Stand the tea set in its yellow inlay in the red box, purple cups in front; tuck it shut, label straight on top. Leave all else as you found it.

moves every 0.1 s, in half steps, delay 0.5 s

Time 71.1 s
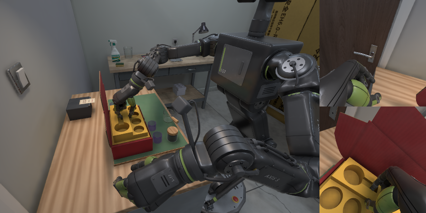C533 R464598378499600500405499470010t515528624i516562625m507545562r490543556l478542551e499555462 L481581302446567551569500573014t515474624i515433625m506456575r490460566l479461559e591586305

R502522502
R502512502
hold
hold
hold
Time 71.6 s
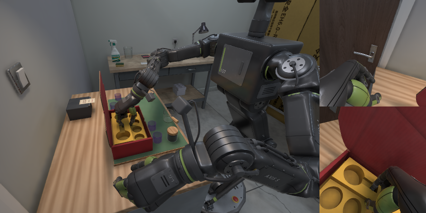C533 R464609378499600500405499470010t515528624i516562625m507545562r490543556l478542551e500560462 L481581302446567551569500573014t515474624i515433625m506456575r490460566l479461559e591586305

hold
hold
hold
R501496504t503518495i502484495
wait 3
Rt502513497i502487496
Rt501504499i501496499
Rt500499500i500501500
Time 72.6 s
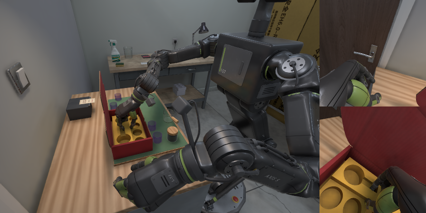C533 R464613378499600500405499470010t515528624i515562625m507545562r490543556l478542551e500562462 L481581302446567551569500573014t515474624i515433625m506456575r490460566l479461559e591586305

Rt500497500i500503500
Rt500495500i500505500
Rt500494500i500508500m500499505r500498504l500498504
Rt500497500i500505500m500499506l500499503
R502498502m500501507r500498507l501498506
Rt500501500m499500506r500500504l501499504
R502490502m499500505r500500502l500500503
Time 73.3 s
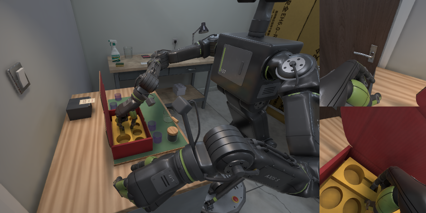C533 R464613378499600500405499470014t515526624i515565626m507545562r490543556l478542551e500562462 L481581302446567551569500573014t515474624i515433625m506456575r490460566l479461559e591586305

R503480505498500500500m500499504r500500502l500500502
R507468519496500499500m500500502r500500502
R509460536492502499500r500500502
R505460561488506496500r500500502l501500501
R500468583484508496500
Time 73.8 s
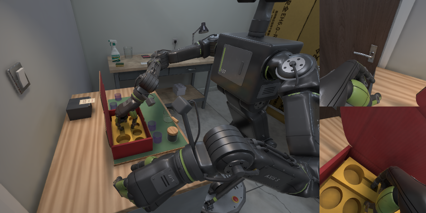C533 R464613378499600500405499470020t515522624i515571626m507544570r490541562l479539557e500562462 L481581302446567551569500572014t515474624i515433625m506456575r490460566l479461559e591586305

R489476595482508496500e508498602
R476482598482508496500e514494601
R464486596482508496500
R457490593483508494500
R449492590482508496500
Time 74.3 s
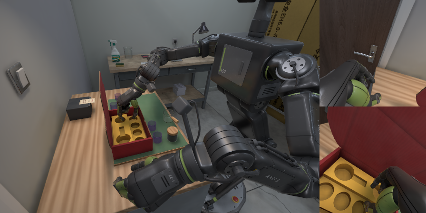C533 R465604388500600493404499473019t515523624i515571626m506544574r490541565l479539559e499560472 L481581302446567551569500572014t515474624i515433625m506456575r490460566l479461559e591586305

R443496587482508496500
R436504580482510496500
R434512569482510496500
R440520552484508498500e510504516
R451526533488506498500
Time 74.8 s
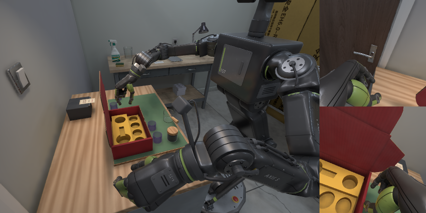C533 R456600413504597476402499481019t515523624i515571626m506544574r490541566l479539559e504560499 L481581302446567551569500572014t515474624i515433625m506456575r490460566l479461559e591586305

R469522518492504499500
R487516506496502499500
R498508502
hold
hold
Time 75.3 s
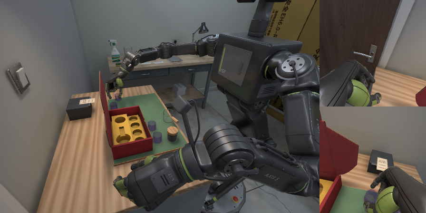C533 R439603430505592461401501489019t515523624i515571626m506544574r490541566l479539559e509561511 L481581302446567551569500573014t515474624i515433625m506456575r490460566l479461559e591586305

hold
hold
hold
R502498498
hold
hold
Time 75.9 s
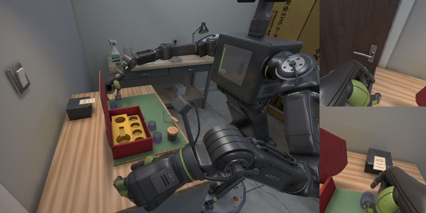C533 R435607431505591458400501491019t515523624i515571626m506544574r490541566l479539559e510563511 L481581302446567551569500573014t515474624i515433625m506456575r490460566l479461559e591586305

hold
R502500500t500491500i500508499
R502504500
R502508500
R504512499
R504514499
R502514500
R502518500
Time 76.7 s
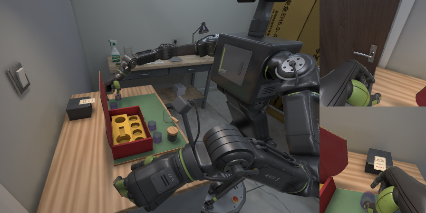C533 R435607431505591459400501491022t515521624i515573626m506544574r490541566l479539559e509563510 L481581302446567551569500573014t515474624i515433625m506456575r490460566l479461559e591586305

R502522500
R502518500498500500500
R502512502
R502506502
hold
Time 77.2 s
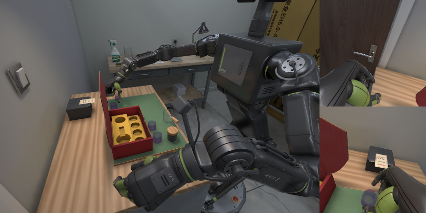C533 R436610431505591459400501491032t515514624i515579625m506544574r490541566l479539559e510565510 L481581302446567551569500573014t515474624i515433625m506456575r490460566l479461559e591586305

hold
Rt500506500i500496500
hold
Ri500496500
Rt500504500i500496500
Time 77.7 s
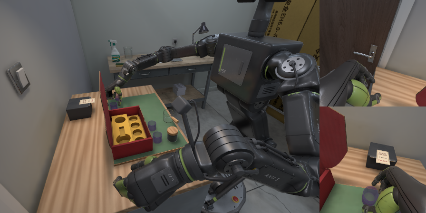C533 R436615431505591458400501491032t515514624i515579625m506544574r490541566l479539559e510567510 L481581302446567551569500573014t515474624i515433625m506456575r490460566l479461559e591586305

Rt500504500i500496500
hold
Rt500501500i500499500
Rt500508498i500492499m500500498r500500499l500500499
Rt500514497i501486498m500500497r500500497l500500497
Rt501516496i502484496m500500497l501500497
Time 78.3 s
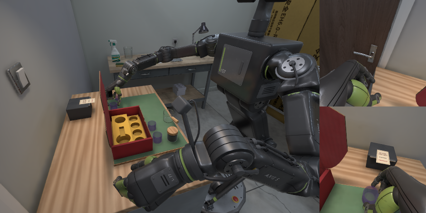C533 R436615431505591458400501490024t516520624i515575625m506544574r490541566l479539559e510567509 L481581302446567551569500573014t515474624i515433625m506456575r490460566l479461559e591586305

R504496501t501517496i502483496m500500497r500500497
R506484501500496500500i502483496m500500497r500500497l501501498
R512468498500490500500t502517496m500500497l500500498
R526448489500480502500m500500497r500500497l500500498
R542434478500470500500m500500497l500500498
R556432461500466500500m500500497r500501497l500501498
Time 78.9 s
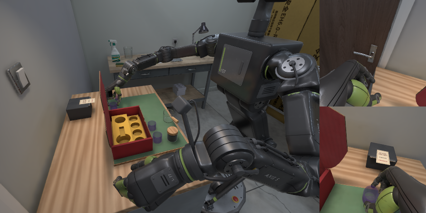C533 R436615431505591458400501491020t515523624i515572625m506544571r490541563l479539557e510567510 L481581302446567551569500573014t515474624i515433625m506456575r490460566l479461559e591586305

R566442445500464500500e489476492
R570456433500464500500m500501498r500501498l500501498
R567464425500464500500
R566472418500464500500
R565478414500464500500m500500499r499501499l500501499
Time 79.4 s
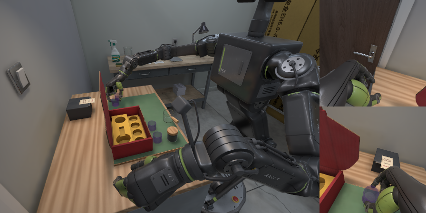C533 R441605428511591459403501476020t515523624i515572625m506544566r490541559l479540554e510563512 L481581302446567551569500572014t515474624i515433625m506456575r490460566l479461559e591586305

R559484409498464498500
R556488407498464498500
R552494406500464500500e477500420
R548502406500466500500e480500412
R540512405500466500500e485506403
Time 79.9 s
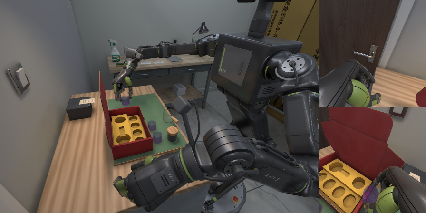C533 R460594410524591465417501445020t515523624i515572625m506545564r490542557l478541551e506560506 L481581302446567551569500573014t515474624i515433625m506456575r490460566l479461559e591586305

R531524405500464500500
R518536418498468502500
R507544436498472502500
R499544464498478500500
R496538485500484500500
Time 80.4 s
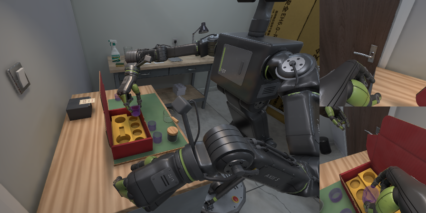C533 R475592384535590475440502420020t515523624i515572625m506545563r489542556l478542551e500560485 L481581302446567551569500573014t515474624i515433625m506456575r490460566l479461559e591586305

R496524497500492502500
R500512502498496502500
hold
hold
hold
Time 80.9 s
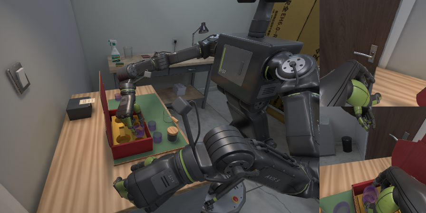C533 R480601364541590486464501407020t515523624i515572625m506545563r489542556l478542551e501565461 L481581301446567551569500573014t515474624i515433625m506456575r490460566l479461559e591586305

hold
hold
R499496506
hold
hold
hold
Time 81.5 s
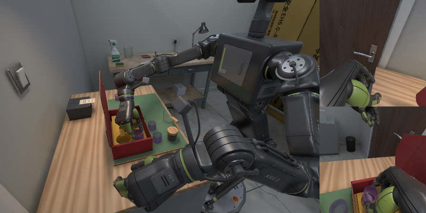C533 R479606363541590487470500405020t515523624i515572625m506545563r489542556l478542551e502567458 L481581302446567551569500572014t515474624i515433625m506456575r490460566l479461559e591586305

R504502503
R506506503
R505510505
R503514505
R504518503
R504522503
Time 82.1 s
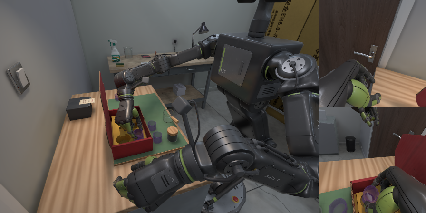C533 R478606364541590487470500405020t515523624i515572625m506545563r489542556l478542551e502567458 L481581302446567551569500573014t515474624i515433625m506456575r490460566l479461559e591586305

R502518502
R502512502
hold
hold
R501500504t502513498i501488498
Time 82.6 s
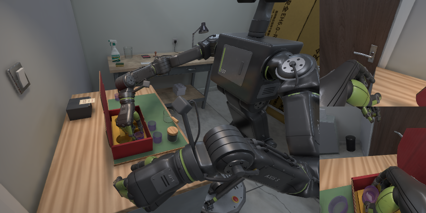C533 R479611364541590487470500405020t515523624i515572625m506545563r489542556l478542551e503569459 L481581302446567551569500573014t515474624i515433625m506456575r490460566l479461559e591586305

Rt501504499i501496499
Rt500499500i500501500
Rt499497500i500503500
Rt500496500i500504500
hold
Rt500497500i500501500m500499502r500499502l500499501
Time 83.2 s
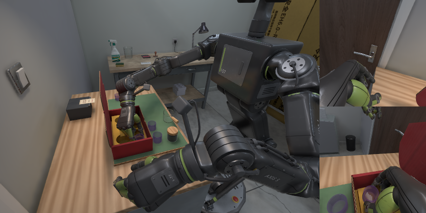C533 R479613364541590487470500405020t515523624i515572625m506545563r489542556l478542551e504570458 L481581302446567551569500573014t515474624i515433625m506456575r490460566l479461559e591586305

Rt500498500m500499505r500500503l500498504
R502494502m500499506r500500503
R502486502t500499500i500501500m500500506r500500504
R503474505m500500505r500500504l501500502
R504452513502500502500t500499500m500500504
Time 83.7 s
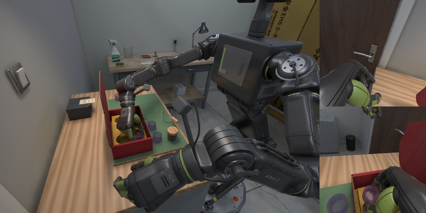C533 R479614364541590487470501405026t515519624i515576625m506545563r489542556l478542551e504571458 L481581302446567551569500573014t515474624i515433625m506456575r490460566l479461559e591586305

R507432525502502502500m500500503r500500502l501500502e484464528
R505430549501502504500r500500502
R502440575501502504500l500500502
R493456596501504504500
R481474604501504504500r500499501l500500502
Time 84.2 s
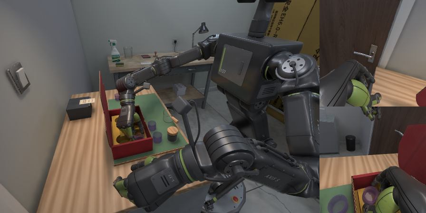C533 R479612364541590487470500405028t515517624i515577625m506543570r490542561l478540555e503570459 L481581302446567551569500572014t515474624i515433625m506456575r490460566l479461559e591586305

R475490608503502505500
R469496605503502505500r500499501e512492574
R465500604501502506500l501499501e514492571
R463502604501502506500r500499501e517494565
R461506604503504505500
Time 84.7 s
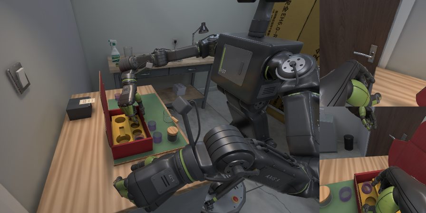C533 R479596376537592488468501405029t515516624i515577625m506543574r490542564l478540558e500563476 L481581302446567551569500572014t515474624i515433625m506456575r490460566l479461559e591586305

R456508601503504505500
R454512599503502506500
R452512596503502506500
R448514596503504505500
R444516593503504506500
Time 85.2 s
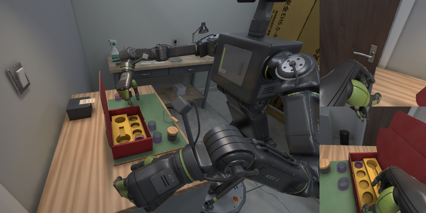C533 R469595408531594489465501406029t515516624i515577625m506543574r490540566l479539560e503561498 L481581302446567551569500572014t515474624i515433625m506456575r490460566l479461559e591586305

R443518589503504506500
R440518582503504506500e491492491
R442520567e487490476
R448520551501502504500
R466516529501502504500
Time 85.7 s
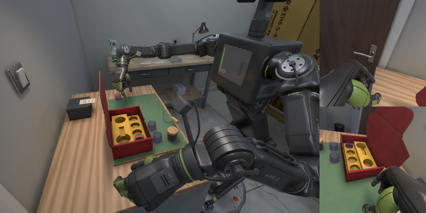C533 R455599435526596490461501408029t515516624i515577625m506543574r490540566l479539560e508561509 L481581302446567551569500573014t515474624i515433625m506456575r490460566l479461559e591586305

R482510514
R493504505502500502500
hold
hold
hold
